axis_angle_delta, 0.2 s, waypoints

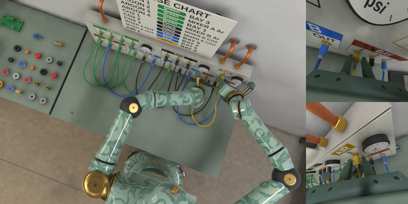R 680 -108 1027, 65 39 -66, 2 -87 -50, 29. L 681 -48 912, 65 -20 -73, -1 -97 26, 28. Base. Camera 313 105 2072, 15 5 -99, 35 -94 0

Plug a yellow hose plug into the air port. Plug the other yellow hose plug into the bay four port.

right position: -0.3 -0.1 0.2; rotation: -0.28 0.65 -0.71 0.3
left position: -0.3 0.1 0.2; rotation: 0.04 0.97 0.23 0.1
base: 0.0 0.0 0.0
